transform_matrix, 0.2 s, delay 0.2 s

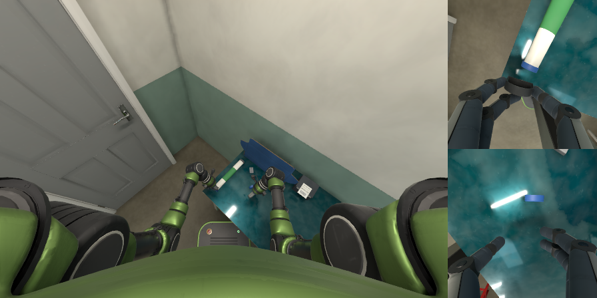R 343 -205 102, 0 -1 -100, 51 -86 0, 57, tips 0 -38 146, 12 37 146, -12 36 147. L 382 87 104, 0 -1 -100, -41 -91 1, 26, tips 0 22 148, 12 -34 151, -12 -8 146. Base. Camera 99 0 1060, 51 0 -86, 0 -100 0
right matrix: 0.861 0.508 -0.003 0.343 0.508 -0.861 -0.006 -0.205 -0.006 0.004 -1.000 0.102; gripper: 0.057; thumb: 0.000 -0.038 0.146; index: 0.012 0.037 0.146; middle: -0.012 0.036 0.147
left matrix: 0.914 -0.406 0.001 0.382 -0.406 -0.914 -0.006 0.087 0.004 0.005 -1.000 0.104; gripper: 0.026; thumb: 0.000 0.022 0.148; index: 0.012 -0.034 0.151; middle: -0.012 -0.008 0.146
base: 0.000 0.000 0.000

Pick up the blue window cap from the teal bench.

right matrix: 0.956 0.293 0.001 0.408 0.293 -0.956 -0.002 -0.209 0.001 0.002 -1.000 0.080; thumb: 0.000 -0.037 0.145; middle: -0.012 0.036 0.146
left matrix: 0.914 -0.406 0.000 0.383 -0.406 -0.914 -0.006 0.087 0.003 0.006 -1.000 0.103; gripper: 0.012; thumb: 0.000 0.013 0.145; index: 0.012 -0.020 0.149; middle: -0.012 -0.009 0.147
